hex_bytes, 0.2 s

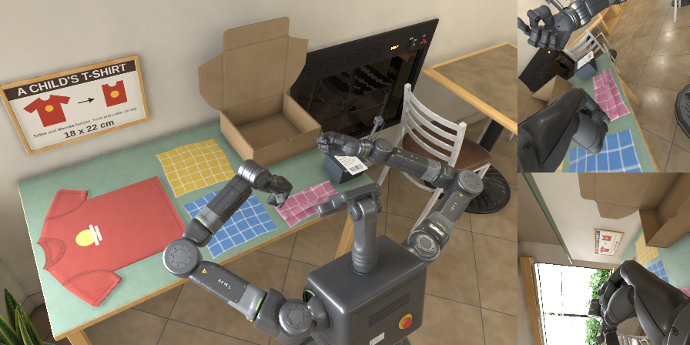R 242 851 1003, -69 -46 -56, -71 27 66, 0, tips 21 44 80, 17 48 124, 6 43 75, -10 40 66, -22 39 60. L 114 1044 888, 0 100 0, -78 0 -63, 0, tips 21 -44 80, 17 -48 125, 6 -44 74, -10 -40 66, -22 -39 60. Base. Camera 1157, 3 71 70, 100 -4 0

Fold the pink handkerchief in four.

8568EE7B26BBA939E4FFF8008008008008008008008008008008008008008008008047FE7FE800800800FFF800800800800800800800800800800800800800800800800800800
